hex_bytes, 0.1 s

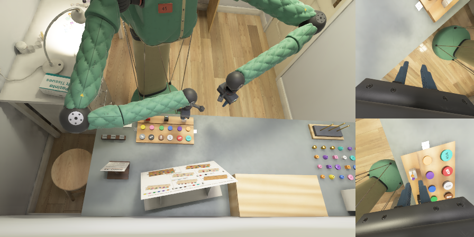R 141 1045 507, 0 100 0, -2 0 -100, 20. L 358 972 569, 0 100 0, -57 0 82, 32. Base. Camera 1143, 10 90 42, 99 -10 0

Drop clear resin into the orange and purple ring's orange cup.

6F781D7D18027FE840D1B8078057FD800800800B47800800800
